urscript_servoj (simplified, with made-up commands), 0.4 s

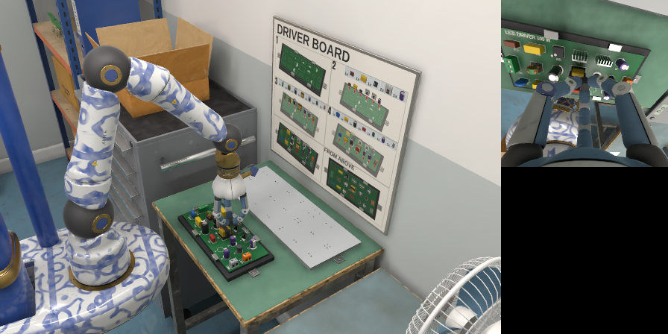R joints -26 13 -24 125 7 43 96, 409 20 76, 0 0 -100, -16 -99 0, 12, tips 0 -13 147, 12 7 147, -12 7 147. Torso joints 468. Base. Camera 92 -901 879, 32 77 -55, 92 -38 -1
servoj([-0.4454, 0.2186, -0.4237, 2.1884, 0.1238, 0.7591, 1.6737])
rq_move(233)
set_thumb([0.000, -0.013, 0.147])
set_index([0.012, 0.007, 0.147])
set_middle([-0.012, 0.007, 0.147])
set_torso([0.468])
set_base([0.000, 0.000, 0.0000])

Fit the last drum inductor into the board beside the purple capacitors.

servoj([-0.3770, 0.1861, -0.4566, 2.3635, 0.1193, 0.6180, 1.5646])
rq_move(255)
set_thumb([0.000, -0.009, 0.145])
set_index([0.008, 0.004, 0.145])
set_middle([-0.008, 0.004, 0.145])
